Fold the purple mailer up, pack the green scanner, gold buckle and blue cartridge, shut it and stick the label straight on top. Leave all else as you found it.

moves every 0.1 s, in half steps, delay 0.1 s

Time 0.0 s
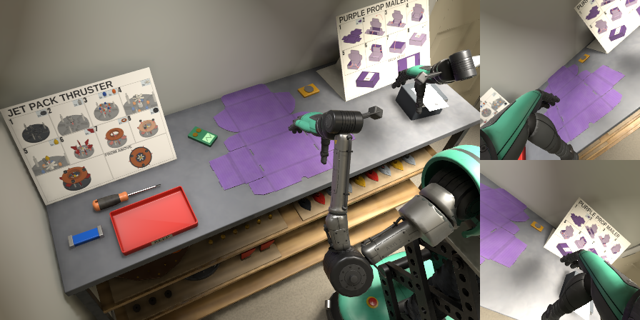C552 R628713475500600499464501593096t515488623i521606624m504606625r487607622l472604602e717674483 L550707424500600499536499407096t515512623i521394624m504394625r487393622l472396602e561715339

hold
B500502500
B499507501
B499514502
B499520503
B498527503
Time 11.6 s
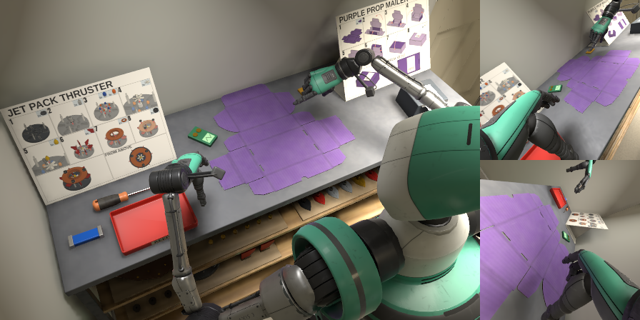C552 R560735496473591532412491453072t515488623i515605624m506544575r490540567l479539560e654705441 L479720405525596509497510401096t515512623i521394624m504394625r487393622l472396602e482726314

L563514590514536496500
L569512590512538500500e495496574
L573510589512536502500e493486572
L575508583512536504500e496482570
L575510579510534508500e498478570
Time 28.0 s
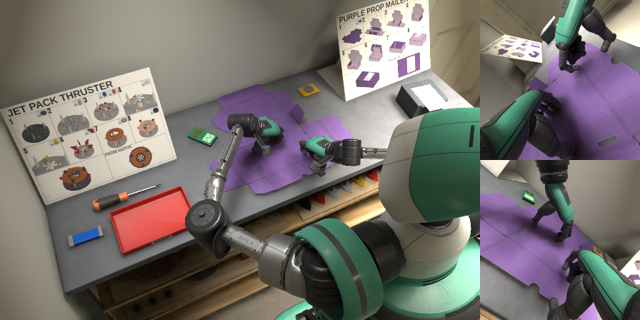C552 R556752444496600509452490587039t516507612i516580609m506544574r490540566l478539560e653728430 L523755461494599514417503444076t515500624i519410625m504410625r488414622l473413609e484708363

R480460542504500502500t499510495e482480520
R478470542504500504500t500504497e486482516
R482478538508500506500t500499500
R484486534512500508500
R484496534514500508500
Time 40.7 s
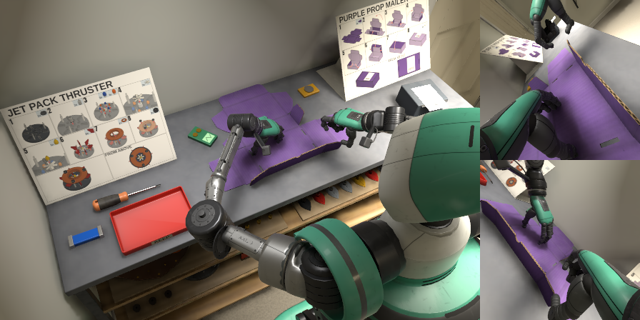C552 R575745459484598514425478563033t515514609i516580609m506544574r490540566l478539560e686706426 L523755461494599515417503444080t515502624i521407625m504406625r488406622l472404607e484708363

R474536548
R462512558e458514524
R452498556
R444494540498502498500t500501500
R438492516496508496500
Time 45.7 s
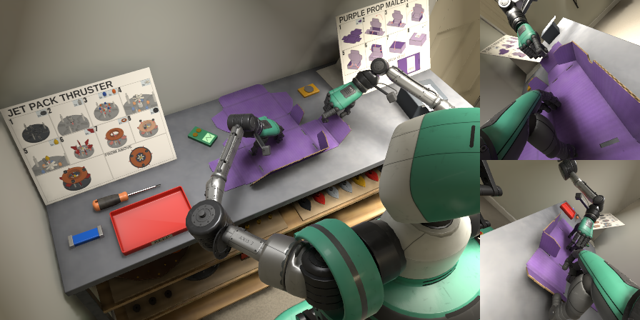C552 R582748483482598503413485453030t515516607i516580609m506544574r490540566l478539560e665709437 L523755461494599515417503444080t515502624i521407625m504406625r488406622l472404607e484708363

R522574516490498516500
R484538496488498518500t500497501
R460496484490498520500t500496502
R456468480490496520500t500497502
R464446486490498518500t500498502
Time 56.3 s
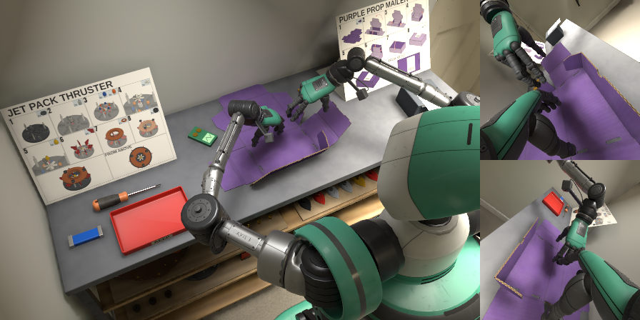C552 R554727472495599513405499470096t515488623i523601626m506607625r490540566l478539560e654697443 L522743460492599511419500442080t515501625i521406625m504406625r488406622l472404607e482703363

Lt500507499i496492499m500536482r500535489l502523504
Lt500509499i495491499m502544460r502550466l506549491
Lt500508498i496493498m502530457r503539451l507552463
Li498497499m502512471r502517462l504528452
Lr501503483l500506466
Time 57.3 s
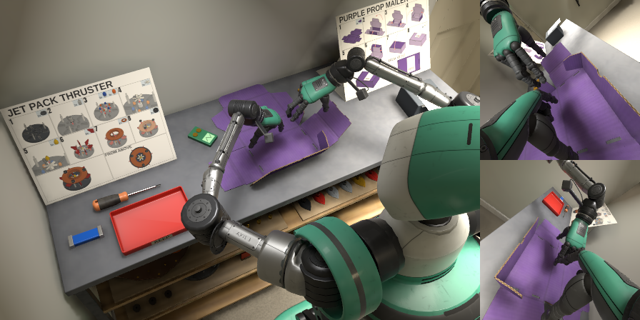C552 R554727472495599513405499470096t515488623i523601626m506607625r490540566l478539560e654697443 L522743460492599511419500442072t515513623i515394624m506456574r490460568l479461560e482703363

hold
Rt500507502i500501500m500498500 L498498500t500493502i500508502
R500506500t500510501i500495500m500492500 L470494502508506502500t500487502i500514502
R498516498i500493500m500488500 L436488504518510504500t500485500i500516496
R484534490i500497499m500495500 L418488503524512504500t500489496i500512492
R468550484t499502500i500498499m500496500 L416488503524514506500t500491491i500509487
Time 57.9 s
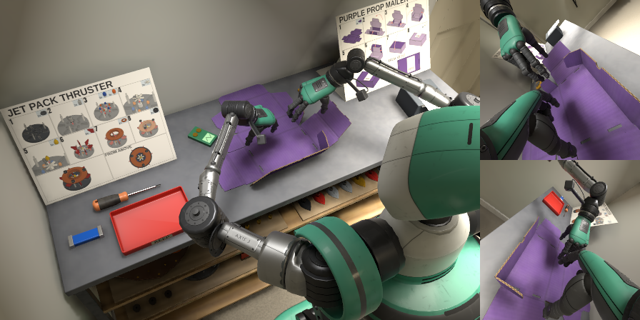C552 R554729471495599514405499470083t516498624i523595626m506597625r490540566l478539560e653699443 L513742461491598520416503446049t515498624i515412623m506456574r490460567l479461559e479703359

R464556484t500507501i500499500m500497500e480516500 L418492503524514506500t500490485i500504492e486500474
R470556486t500501500m500498500 L422498505522512504500t500495492i500504493e488502478
R482556490 L442518504516510504500t500497495i500501499
R490556494 L466540502510506502500t500497500i500505498m500500499r500500499
R496548498 L486548502506502502500t500499497i500500499m501500500
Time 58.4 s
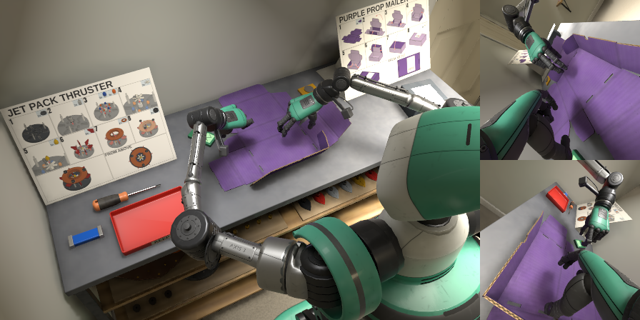C552 R546745468495599513405499470079t515500624i523594626m506594625r490540566l478539560e649704443 L494743463491592539410509457034t516487611i515420611m506456574r490460567l479461559e477706354

R498548498 L498550502t500498500i500502500m501500500
R500540498 L502550502t500500498i500498499m500500501
R500532500 L502548500
R502526500 L502538500t500501499
R502526500 L500530500
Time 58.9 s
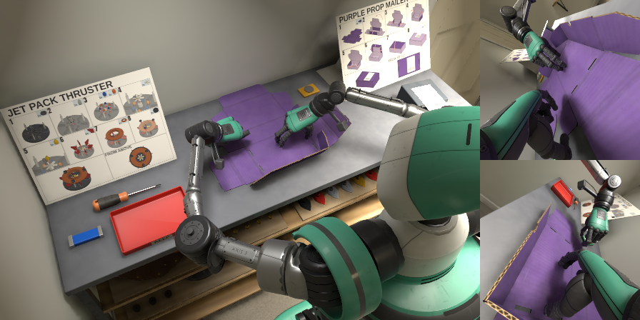C552 R546754467494599513405498470080t515499624i523594626m506594625r490540566l478539560e649708441 L493756463490591540410509458032t515486609i515420609m506457574r490460566l479461559e479711354

R502528502 L500518502
Ri501501500
Rt501501501
Ri502502500
Ri502502499 L500504504
Rt502501500 L510506510
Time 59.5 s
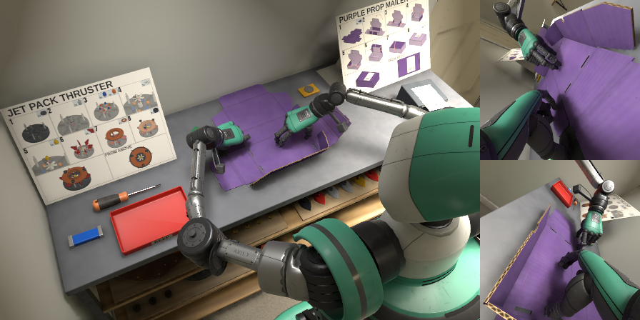C552 R546754467494599514405498470080t514499624i523593626m506594625r490540566l478539560e649708441 L493759463490591541410509458033t515486609i515420609m506456575r490460566l479461559e480712354

Ri502503499 L522506514
R504528502t502502500i502503500 L520498512
L510488508
L510476508e496484504
L512466508t501498499
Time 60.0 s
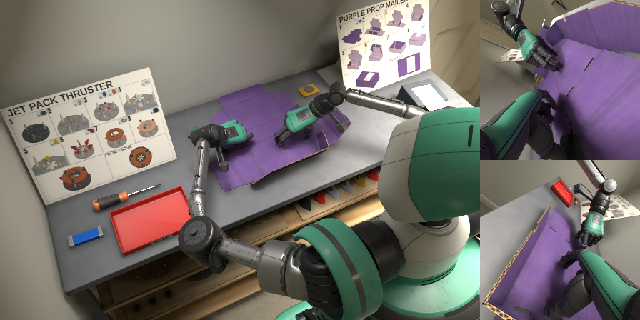C552 R546754467494599514405498470080t515498624i523593625m506594625r490540566l478539560e649708441 L496757464490591540410509458035t515488610i515420609m506456575r490460566l479461559e480711355

L518462512t501497499
L526462516
Rt502503501i502503501 L536462520502504494500t501496498
Ri502504501 L542470522504506490500
L546484524508508482500t501495498
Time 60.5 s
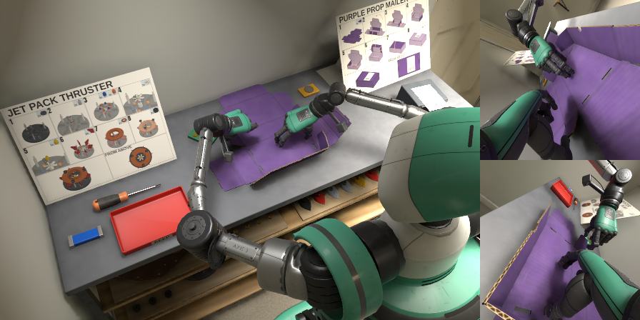C552 R546754467494599514405498470080t515499624i523593626m506594625r490540566l478539560e649708441 L501746467492591542409511459034t515487609i515420609m506456575r490460566l479461559e480708358

L542494524510510476500
Rt501502501i502506499m500499500 L536504522512512472500t501499500
Rt500505501i500502500m500497500r500500499 L534510520514514472500
Rt501510501i500498500m500495500r500500497l501500497 L530520518514514474500t500500501
Rt501516501i499493501m500493500 L526526516514512476500
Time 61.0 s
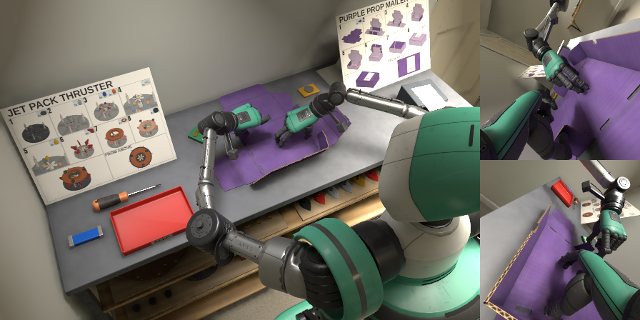C552 R546754467494599514405499470080t514500625i524597626m506592625r490540565l478539559e649708441 L513746472517585551411535471031t516484608i515420609m506456575r490460566l479461559e487716362

Rt502521500i499490501m500492500r500500497 L522532514510510480500t500501501
Rt502519500i499491501m500496500r500500497l501500498 L516532512506506486500
Rt502514500i500492501m500501500l501501498 L506496508t500502501
Rt502508500i500493500m500504500r500500497l500500498 L496454504e484480498
Rt502504500i500494500m500505500l500500498 L492432502t499501501e476468496
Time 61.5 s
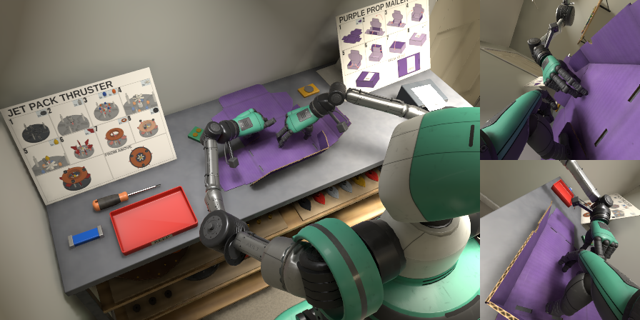C552 R546754467495599514405499470072t513504625i523596626m506586625r490540561l479540555e649708441 L518748474530578555415548480032t516486609i515420609m506456575r490460566l479461559e490718364

Rt502501500m500504500r500501498l500500498 L494432498498498500500
Rt502500501i500496501m500503500l500501499 L496456476490480498500t500500499
Rt502500501i500497501m500502500r500501500l500501500 L498482450482460494500t500500499
Rt502499500i500498500m500502500r500501502l500500502 L498496432478452490500
Rr500500503 L500498432478450490500
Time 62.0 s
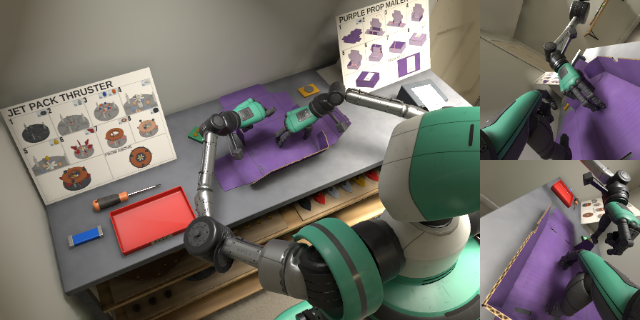C552 R545754467494599514405499470075t513503625i523594625m506592625r490541559l479540553e648708441 L517736466521582553422547459033t515486609i515420609m506456575r490460566l479461559e478714348

Rt502499500l500499503 L504498436478450490500
Rt502499500m500501500r500499502 L506498438478452488500
Ri501499500r500500502 L504496438478452488500e482474438
Rl501500501 L502498436476450488500e490490446
Rr500500502l501500501 L498498436476448490500
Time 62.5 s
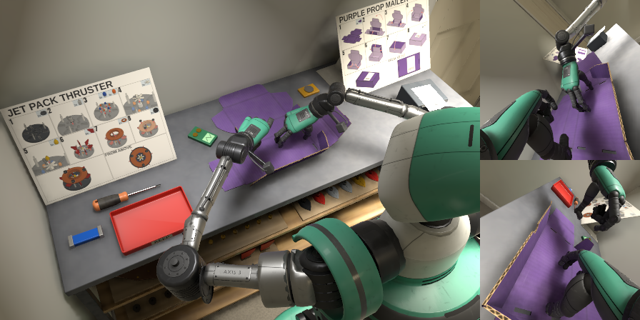C552 R545755467494599514405499470077t513502624i523595625m506593625r490541563l478539557e648708441 L517735447506590542454540421033t515486609i515420609m506456575r490460566l479461559e471705329

L498498438478448490500
Rt502498501l500500501 L498498440478448490500
Ri500499501 L496506438476448490500
L496534452480458492500
Rt502498500 L498572474486474496500
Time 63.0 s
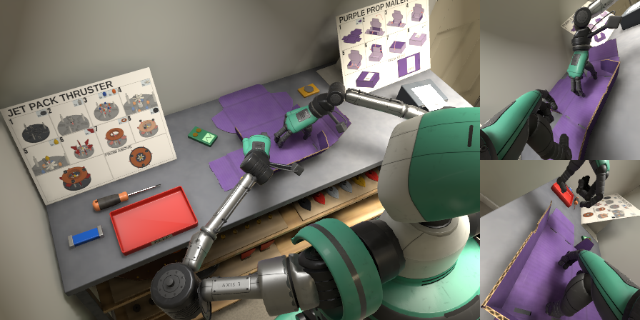C552 R545754467495599514405499470076t513502625i523594625m506593625r490541565l479539558e648708441 L516735428499597525500525403033t515486609i515420609m506456575r490460566l479461559e470704321

L494584500492488498500
L486574522
L478548542
L472520558
L476502570
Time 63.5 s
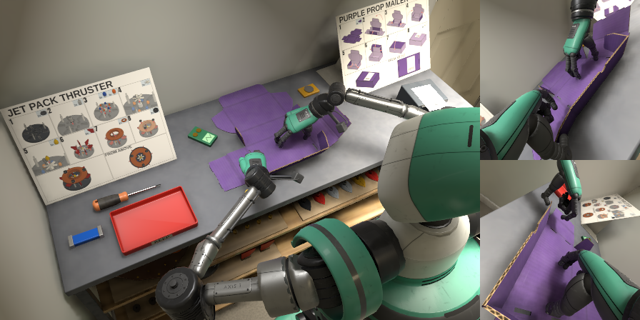C552 R545754467494599514405499470076t513502625i523594625m506593625r490541565l479539558e648708441 L513752431498598520509521403033t515486609i515420609m506456575r490460566l479461559e473711325

L485496574500498500500e510514560
L508492568498496500500
L532490558494492498500
L542496544486482498500
L542504534478472496500t501499500
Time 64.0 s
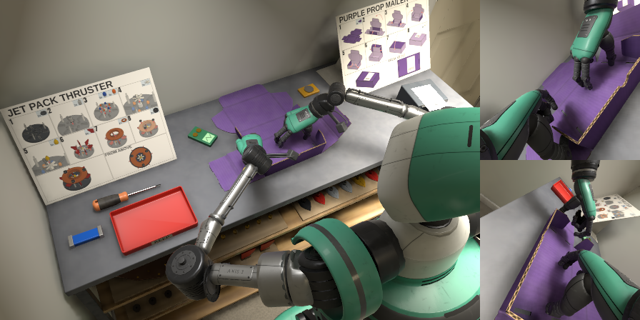C552 R545754467494599514405499470076t513502625i523594625m506593625r490541565l479539558e648708441 L515750447499599517514517402034t515487609i515420609m506456575r490460566l479461559e478716344

L548506526482476496500
L558506524
L550486522t502500500
L532460522
L518446522t502500500e510476536
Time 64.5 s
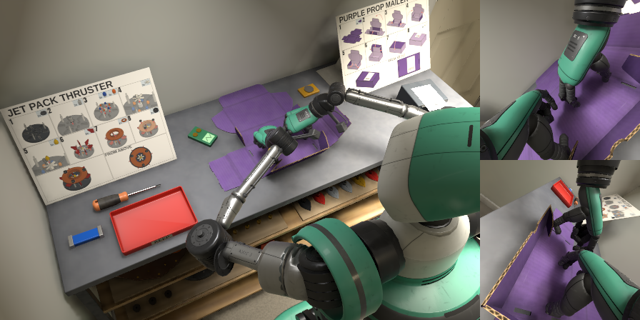C552 R545754467494599514405499470076t513502625i523594625m506593625r490541565l479539558e648708441 L527748453499600507526507404032t515486609i515420609m506456575r490460566l479461559e486718359

L514444520498500500500t501500500
L490460506500516502500t499500500
L458484486502540504500
L438500472502554504500
L434504468502558502500
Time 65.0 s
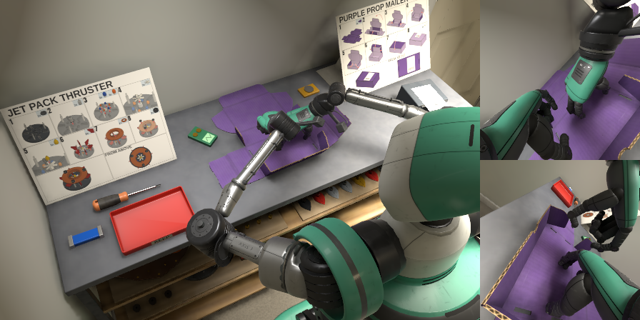C552 R545754467494599514405499470076t513503625i523595625m506593625r490541565l479539558e648708441 L524738453498600508507508401033t515486609i515420609m506456575r490460566l479461559e480712354

L434504468504558502500
L434504470504558504500
L436504470502558504500
L434504470502558504500
L434506470502558504500
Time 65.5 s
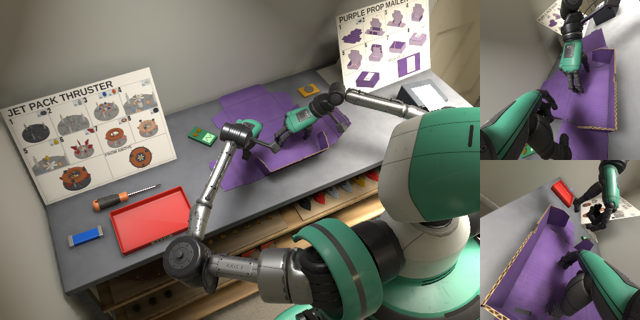C552 R545754467494599514405499470076t513502625i523594625m506593625r490541565l479539558e648708441 L507738444500599511455510412033t515486609i515420609m506456575r490460566l479461559e473708338

L436504470502558504500
L438508470504558504500
L436514470502558504500
L450534478502546502500
L470556490500528502500
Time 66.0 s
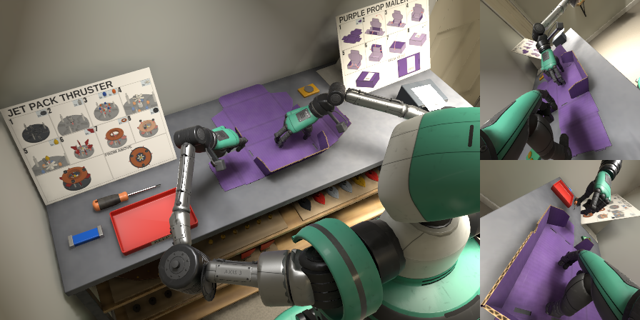C552 R545754467494599514405499470076t513502625i523594625m506593625r490541565l479539558e648708441 L490740435504599514416511447033t515486609i515420609m506456575r490460566l479461559e473708337

L486572498498514502500
L496572504e506516502
L500562506e506512500
L500550504
L500532504
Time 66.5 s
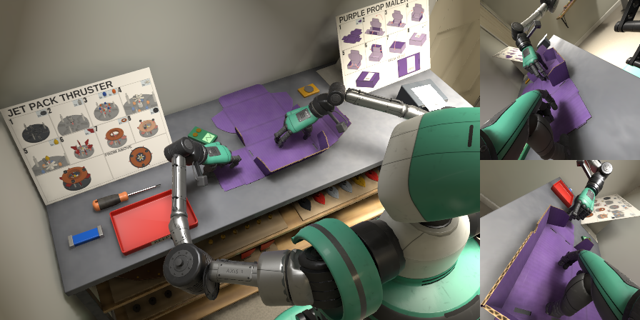C552 R545754467494599514405499470076t513502625i523594625m506593625r490541565l479539558e648708441 L487757433504599513411510455033t515486609i515420609m506456575r490460566l479461559e475712338

hold
L500506504500500500500
hold
Lt501501501
R504526504 L508506510
R504524504 L520506516
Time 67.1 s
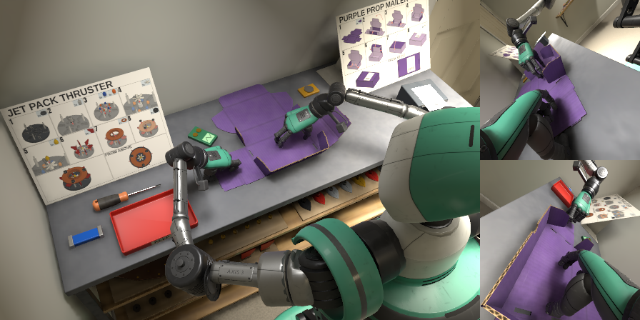C552 R545754467494599514405499470076t513503625i523594625m506593625r490541565l479539558e648708441 L488759433504599514411510455032t515486608i515420609m506456575r490460566l479461559e475713338

R504522504 L522498516t500501501
L514486510
L512476508
R506522504 L512468508
L520462512t499497499
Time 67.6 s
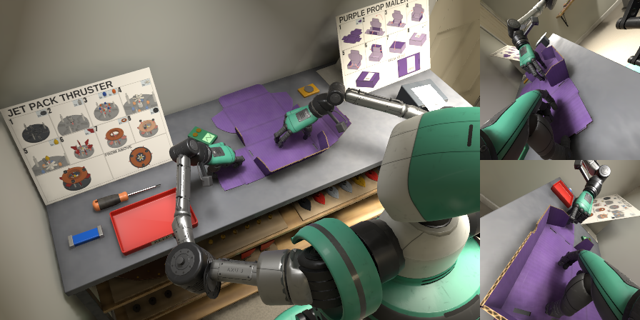C552 R545754467494599514405499470077t513502625i523594625m506593625r490541565l479539558e648708441 L490756435504599514411510455036t516489610i515420609m506456575r490460566l479461559e475712339

L528458516t499496499
L538460522t499495498
L544468526t499494498
L514490510502502496500t499493497
L466520486502502492500
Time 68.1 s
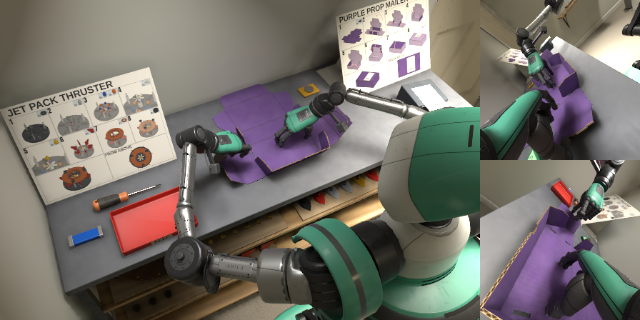C552 R546754467494599514405498470078t513500624i523592626m506593625r490541565l479539558e649708441 L497745439504599514411510455035t516488609i515420609m506456575r490460566l479461559e475710342

L446552478504502488500t499496499e496510472
L454574482508502484500t500500501
L490560498508502482500t500502501
L526520516510502480500t501503501
L540480524510502480500
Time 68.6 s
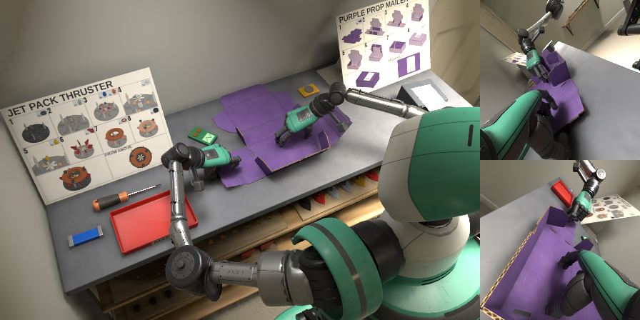C552 R546754467494599514405498470078t513501624i523593625m506593625r490541565l479539558e649708441 L490758435517597520413524458031t515485608i515420609m506456575r490460566l479461559e476716338

L538454520510502482500t500501500
L532436518508502484500
L530432518506502486500
L534434520504502490500
L540440524504502492500e498488516
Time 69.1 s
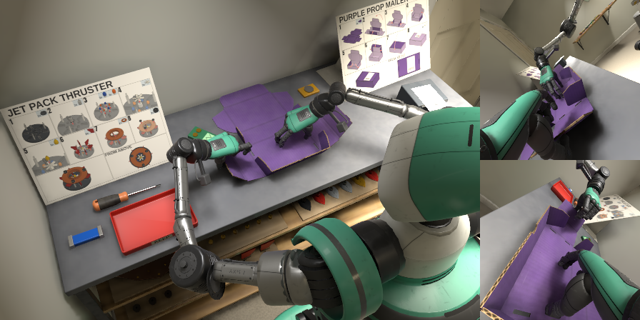C552 R546754467494599514405498470078t513500624i523593626m506593625r490541565l479539558e649708441 L501743440532591527417540462033t516486609i515420609m506456575r490460566l479461559e477716341

L550448528
L556458532
L562472536
L564484538
L542464524
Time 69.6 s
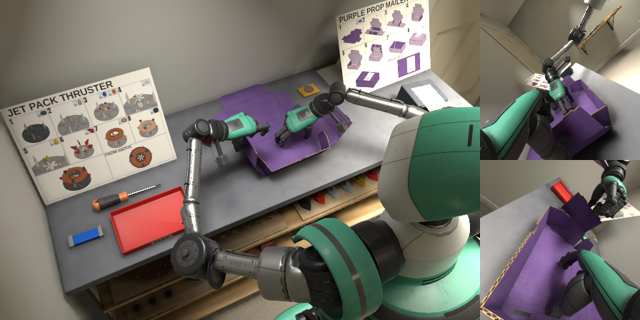C552 R546754467494599514405498470078t513500624i523593626m506593625r490541565l479539558e649708441 L515731448534590528418543463033t515486609i515420609m506456575r490460566l479461559e479714349

L508428508
L498440492496484498500e482472482
L510488484490462500500
L518520480486448500500
L520528480488446500500
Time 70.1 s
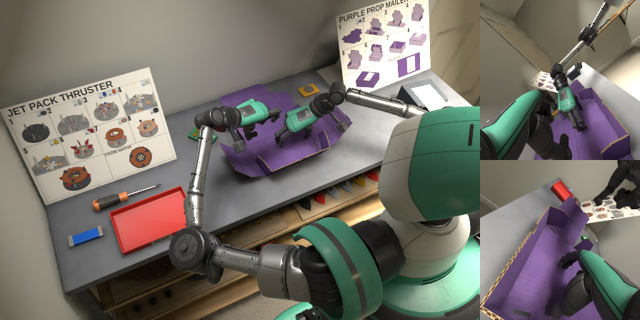C552 R546754467494599514405498470078t513501624i523593625m506593625r490541565l479539558e649708441 L520722448528591529426540446033t515486609i515420609m506456575r490460566l479461559e474709342

L522528480488446500500
L522526482486446500500
L522524482486448500500
L522524482486448500500
L520526484486446500500
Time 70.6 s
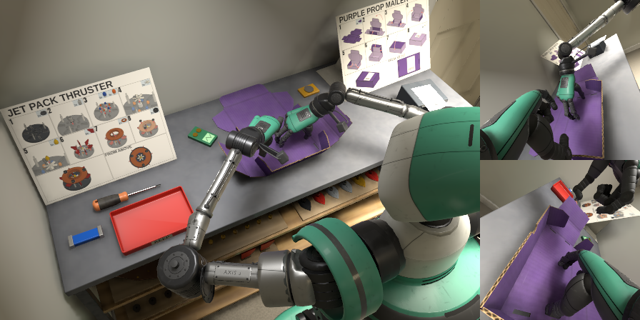C552 R546754467494599514405498470078t513501624i523593625m506593625r490541565l479539558e649708441 L526729441512595528461531413033t515486609i515420609m506456575r490460566l479461559e472706334

L520526486488444500500
L520526486488444500500
L520528486486446500500
L516542488488454502500
L510564492490464502500
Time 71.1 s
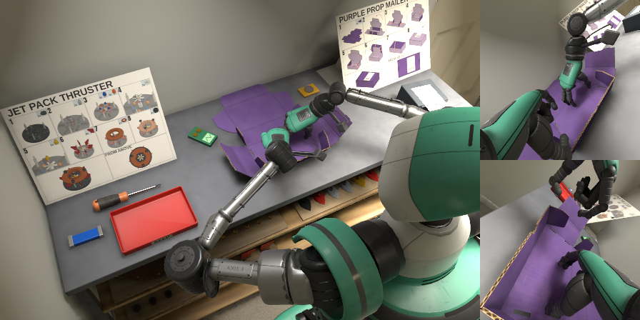C552 R546754467494599514405498470078t513501624i523593625m506593625r490541565l479539558e649708441 L531736436500598521508520402033t515486609i515420609m506456575r490460566l479461559e476714342

L500564506494478500500e516524514
L488548524
L480526538
L476508544
L482472530500506500500
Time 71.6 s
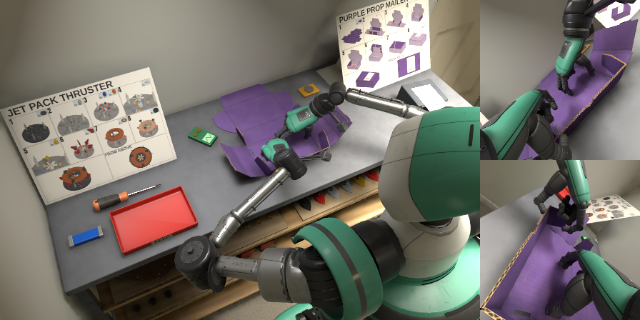C552 R546754467494599514405498470078t513501624i523593625m506593625r490541565l479539558e649708441 L529747440497599517521517404033t515486609i515420609m506456575r490460566l479461559e479717346

L490432508500512500500
L484434506504526502500
L468464522506544502500
L456486532506554500500
L452492536508556500500
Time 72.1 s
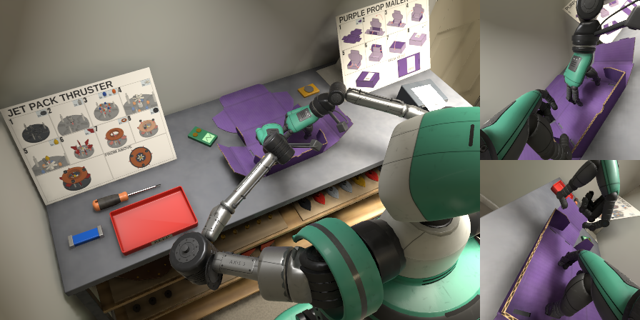C552 R546754467494599514405498470078t513501624i523593625m506593625r490541565l479539558e649708441 L524736445500598520497520402033t515486609i515420609m506456575r490460566l479461559e475710342

L452494538508556500500
L454494538508554500500
L452492540508554500500
L452492540508556500500
L454492540508556500500
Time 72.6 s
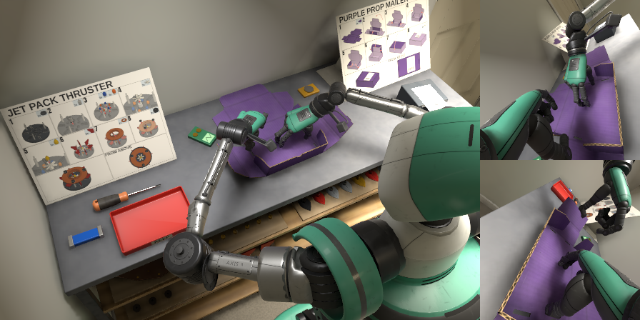C552 R546754467494599514405498470078t513501624i523593625m506593625r490541565l479539558e649708441 L512733455511597523449526418033t515486609i515420609m506456575r490460566l479461559e475708346

L454494538508556500500
L456496538510554502500
L458496538508552502500
L468498528506540502500
L484500514
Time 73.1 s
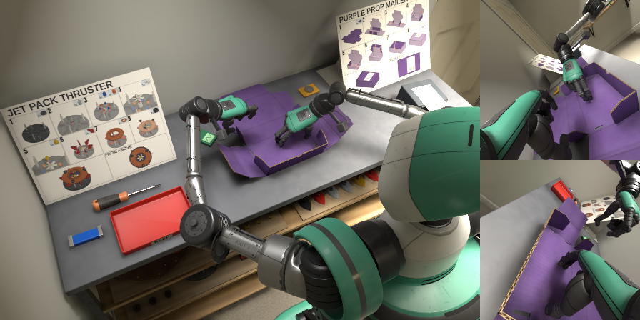C552 R546754467494599514405498470078t513500624i523593626m506593625r490541565l479539558e649708441 L501731464523595522416531455033t515486609i515420609m506456575r490460566l479461559e485704367

L494502504500504502500
hold
hold
Lt500500501i500499502
Lt501504507i501494509m499499511
